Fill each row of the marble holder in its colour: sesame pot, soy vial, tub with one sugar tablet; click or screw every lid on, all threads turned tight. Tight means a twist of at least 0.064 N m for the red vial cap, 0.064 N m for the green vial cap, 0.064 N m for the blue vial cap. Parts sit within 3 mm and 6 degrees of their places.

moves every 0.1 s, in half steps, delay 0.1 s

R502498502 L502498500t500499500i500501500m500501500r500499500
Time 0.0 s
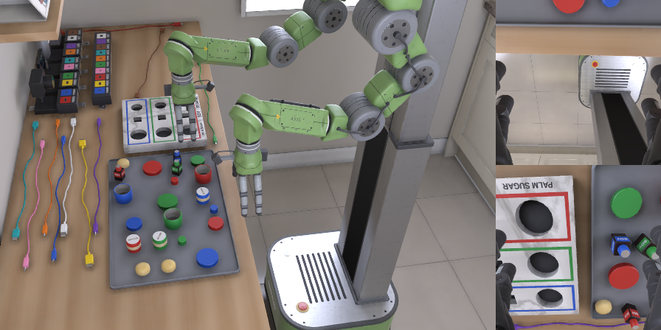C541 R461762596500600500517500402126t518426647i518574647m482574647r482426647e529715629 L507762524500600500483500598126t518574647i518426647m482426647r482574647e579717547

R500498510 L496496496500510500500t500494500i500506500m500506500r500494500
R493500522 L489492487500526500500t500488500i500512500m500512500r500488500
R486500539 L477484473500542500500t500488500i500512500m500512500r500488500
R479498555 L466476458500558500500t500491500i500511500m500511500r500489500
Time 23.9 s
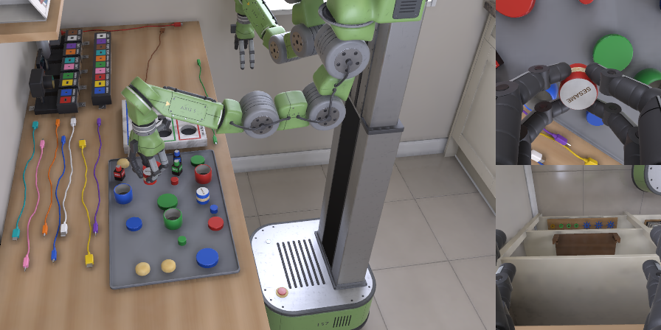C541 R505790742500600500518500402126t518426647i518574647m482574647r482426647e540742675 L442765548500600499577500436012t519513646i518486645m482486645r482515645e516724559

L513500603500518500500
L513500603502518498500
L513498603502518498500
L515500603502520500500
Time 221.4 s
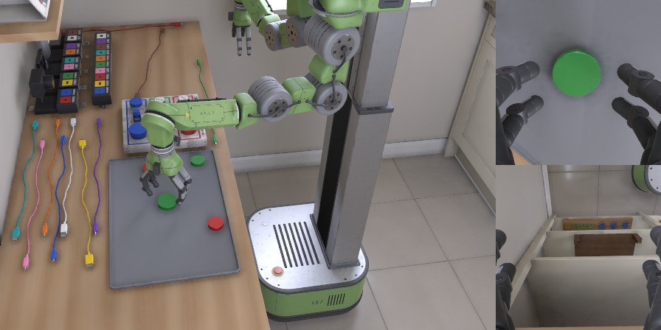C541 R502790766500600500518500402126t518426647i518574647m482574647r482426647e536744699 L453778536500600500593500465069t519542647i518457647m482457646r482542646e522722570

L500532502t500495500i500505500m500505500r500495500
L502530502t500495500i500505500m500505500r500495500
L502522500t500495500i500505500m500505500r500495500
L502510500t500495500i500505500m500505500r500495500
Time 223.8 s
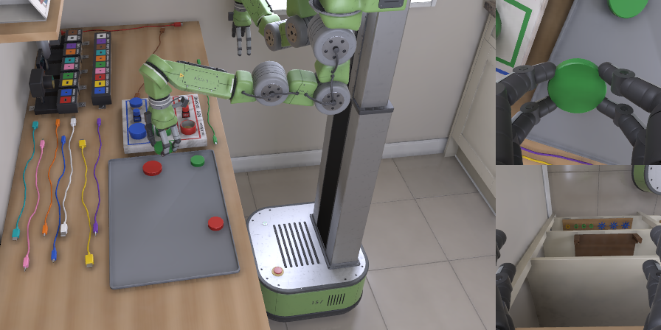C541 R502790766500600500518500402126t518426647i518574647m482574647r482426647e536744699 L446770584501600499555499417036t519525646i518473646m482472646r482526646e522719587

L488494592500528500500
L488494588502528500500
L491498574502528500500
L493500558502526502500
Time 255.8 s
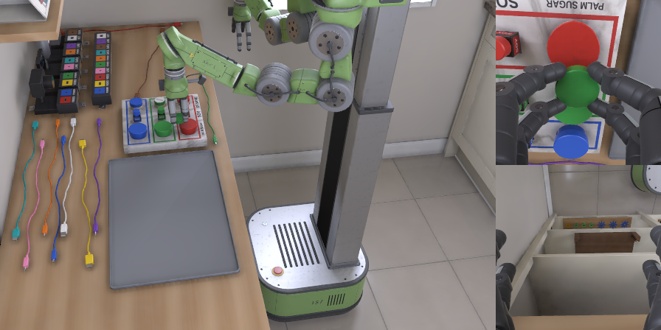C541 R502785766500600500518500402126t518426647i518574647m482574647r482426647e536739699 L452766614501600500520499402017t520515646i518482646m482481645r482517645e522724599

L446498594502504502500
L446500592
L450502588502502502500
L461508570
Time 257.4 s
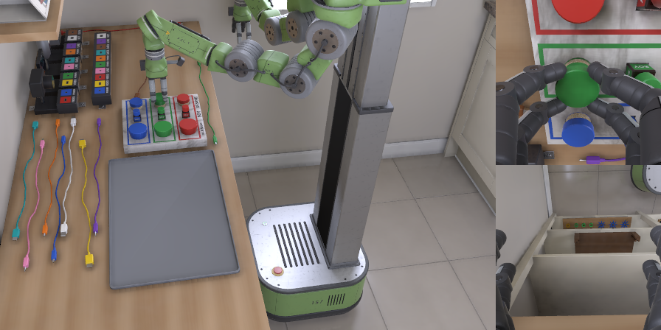C541 R502785766500600500518500402126t518426647i518574647m482574647r482426647e536739699 L435772644501600500515500401017t520515646i518482646m482481645r482517645e505718613

L502510498i502533482m502532484r502468483
Li502533482m502532484r502468483
Li502533482m502532484r502468483
Li502533482m502532484r502468483
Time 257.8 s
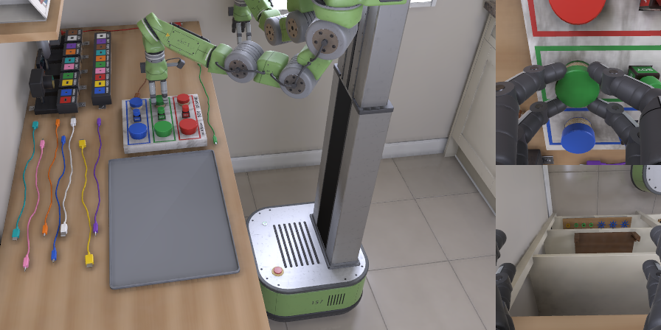C541 R502785766500600500518500402126t518426647i518574647m482574647r482426647e536739699 L435774644501600500515499401017t520515646i518482646m482481645r482517645e505719613

Li502533483m502532484r502468483
Li502533483m502532484r502468483
L504498498i502533483m502532484r502468483
Li502533483m502532484r502468483
Li502533483m502532484r502468483
Li502533483m502532484r502468483
Li502533483m502532484r502468483
Li502533483m502532484r502468483
L502500498t497477489i502533483m502532484r502468483
L502508498i503533483m503532484r502468483
L502514498i503533483m503532484r503468483
L504520498i503533482m503532484r503468483
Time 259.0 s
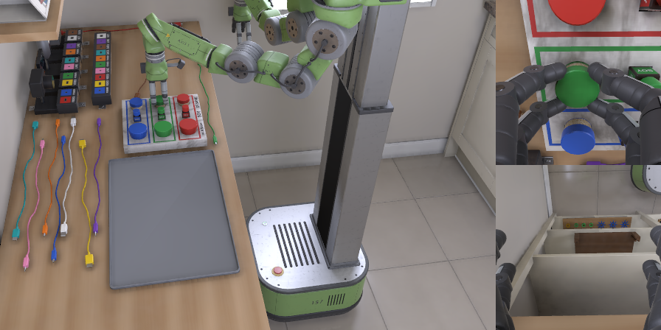C541 R502785766500600500518500402126t518426647i518574647m482574647r482426647e536739699 L435775644500600500515500401018t519515646i518482646m482481645r482517645e505720613

L504528496i503533482m503532484r503468483
L504534496i503533483m503532484r503469483
L502534498t500476488m500533484
hold
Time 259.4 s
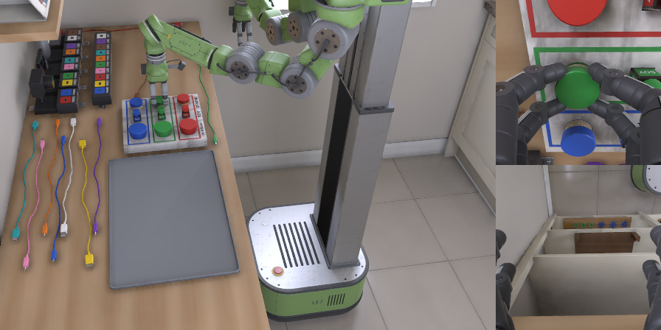C541 R502785766500600500518500402126t518426647i518574647m482574647r482426647e536739699 L435775644499600500515500401017t519516646i518482645m482481645r482517645e505720613

L504524496
L504508496
L504500496
hold
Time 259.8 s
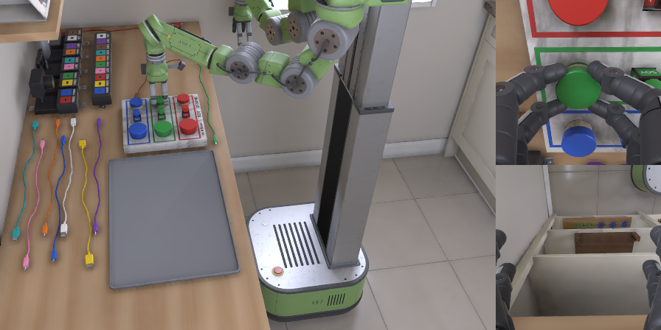C541 R502785766500600500518500402126t518426647i518574647m482574647r482426647e536739699 L435775644500600500515500401017t521515646i518482645m482482645r482517645e505720613

hold
hold
hold
L502502496t499488495i500517494m500517494r500483494
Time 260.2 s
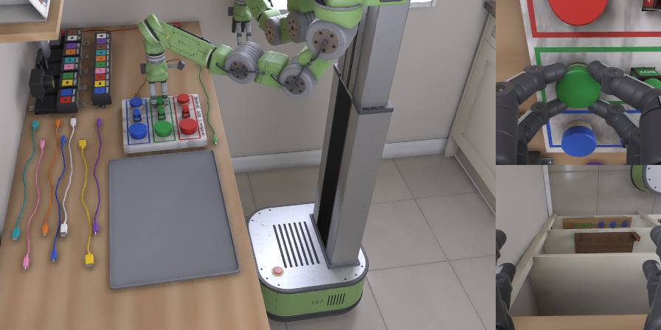C541 R502785766500600500518500402126t518426647i518574647m482574647r482426647e536739699 L435775644500600500515500401016t521515646i518482645m482482645r482517645e506720613

L502500496t500501500i500501500m500501500r500499500
Li500499500m500499500r500501500
Lt500501500i500499500m500499500r500501500
Lt500501499i500499499m500499499r500501499
Lt500502500i500498500m500498500r500502500
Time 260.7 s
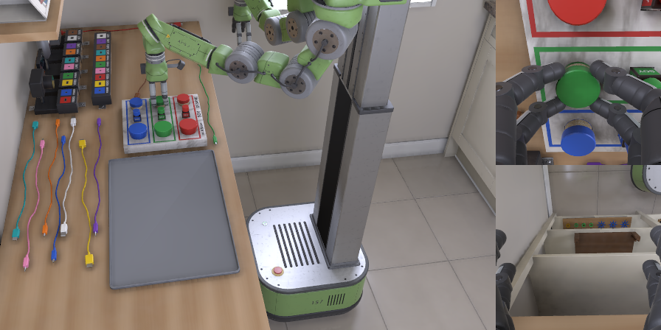C541 R502785766500600500518500402126t518426647i518574647m482574647r482426647e536739699 L435775644500600500515500401022t521518646i518480646m482480646r482520645e505720613

Lt499511500i500491500m500491500r500510500
Lt498515500i500487501m500486501r500514501
Lt498512500i500488501r500511501
Lt498505500i500496501m500495501r500504501
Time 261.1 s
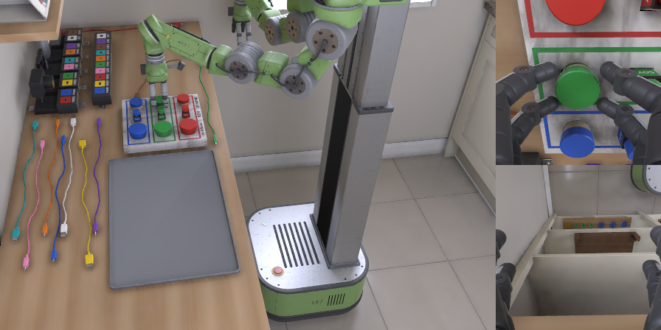C541 R502785766500600500518500402126t518426647i518574647m482574647r482426647e536739699 L435775644501600500515500401046t519531646i518469646m482468646r482531646e505720613

Lt499500500m500501500
hold
Lm500502500
hold
L502492498
L502478498
L504464490
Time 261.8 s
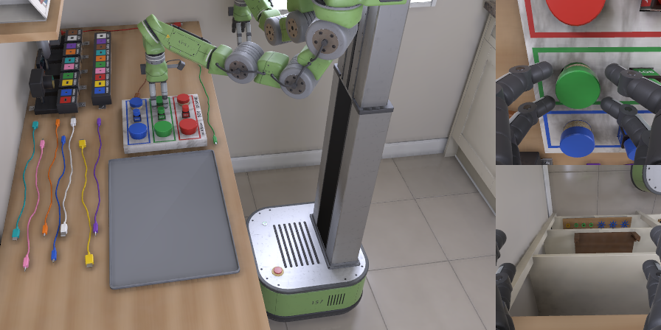C541 R502785766500600500518500402126t518426647i518574647m482574647r482426647e536739699 L435775644501600500515499401046t518531646i518469647m482469646r482531646e505720613

L507450476
L512454449e509496476
Re500504502 L516468417e518508461
L519484395
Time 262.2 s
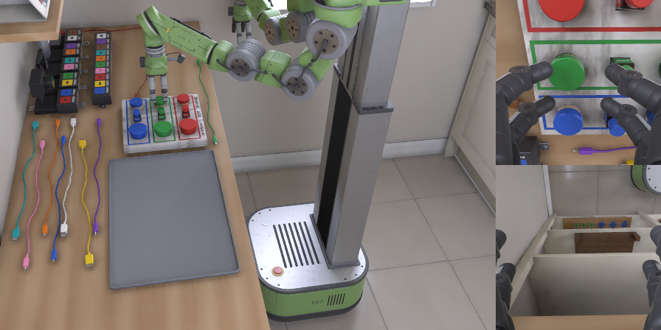C541 R502785766500600500518500402126t518426647i518574647m482574647r482426647e536739699 L437765636500600500515500401046t518531646i518469647m482469646r482531646e508718608

L519494389
L521500389
L519500391
L519500401
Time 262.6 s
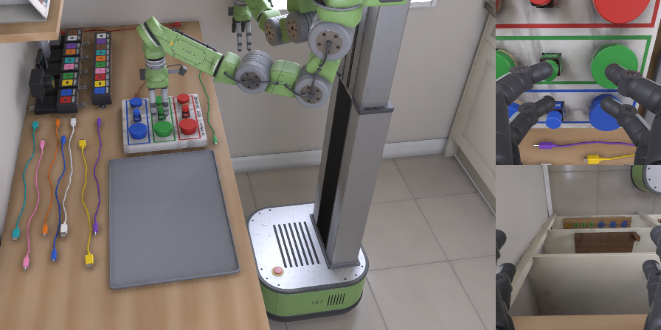C541 R502785766500600500518500402126t518426647i518574647m482574647r482426647e536739700 L440764613500600500516500401046t518531646i518469647m482469646r482531646e514721597

L516500417
L513500437
L508498456
L505500474
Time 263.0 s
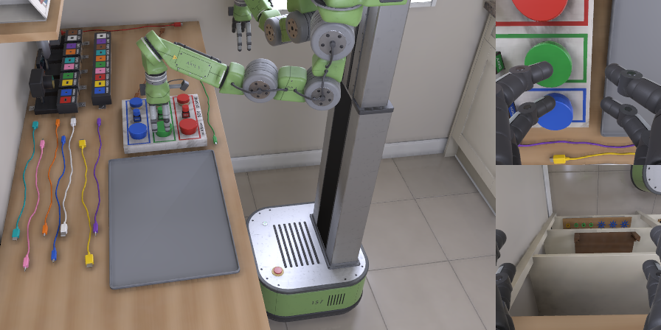C541 R502785766500600500518500402126t518426647i518574647m482574647r482426647e536739700 L443764596500600500516500401046t518531646i518469647m482469646r482531646e517722591

L504500490
hold
hold
hold
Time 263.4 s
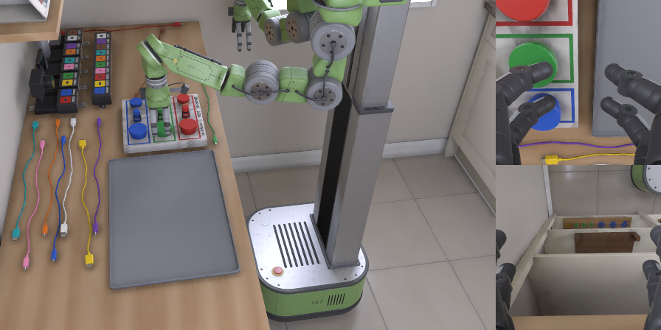C541 R502785766500600500518500402126t518426647i518574647m482574647r482426647e536739700 L443764595501600500515500401046t518531646i518469647m482469646r482531646e517722591

L500498506500482500500t500499500i500503499m500502500r500497500
L499498516500464500500t500495500i500508499m500508499r500492499
L497498530500446500500t500499500i500502500m500502500r500498500
L496500542500434500500i500499500m500499500r500501500e493492516
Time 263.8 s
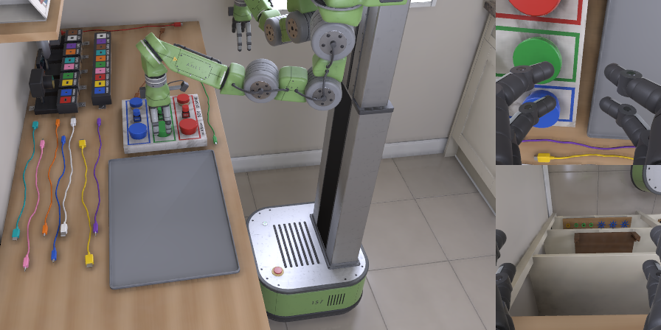C541 R502785766500600500518500402126t518426647i518574647m482574647r482426647e536739700 L442764597501600500533499406040t518529646i518473646m482473646r482527646e517720592

Re500504500 L495498554500428502500e493488520
L493498564500426502500
L491498566500426500500
L493500564500426500500
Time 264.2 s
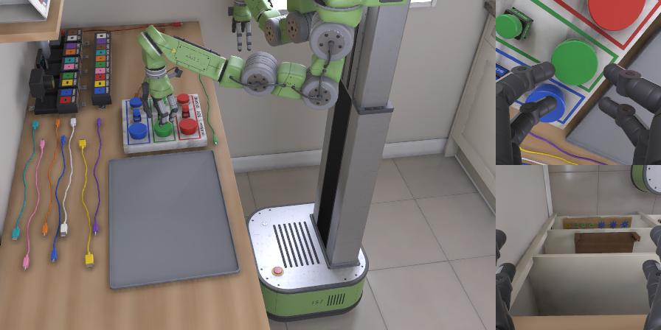C541 R502785766500600500518500402126t518426647i518574647m482574647r482426647e536740700 L441764608500600500572499431043t518530646i518471646m482471646r482529646e515717596

L493498556500426502500
L496498544502428502500e489492520
L498498532502440500500e489504514
Re500490498 L499498518502456500500e494508506
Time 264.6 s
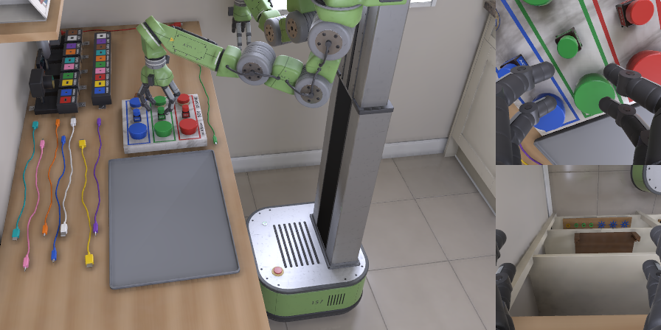C541 R502785766500600500518500402126t518426647i518574647m482574647r482426647e536740700 L439764620501600500598499479044t518530646i518470646m482470646r482529646e513713601

Re500490498 L500498508500476502500e498498504
L502500500500492502500
hold
L502498498
